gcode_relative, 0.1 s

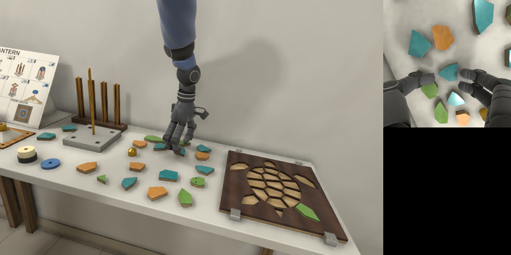R 616 -781 25, 0 0 -100, -84 55 0, 48, tips 0 -36 159, 15 35 160, -15 35 160. Base. Camera -91 -711 409, 91 -13 -39, -9 -99 11

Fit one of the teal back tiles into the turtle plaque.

G91 G1 X0.2 Y-0.4 Z-2.5
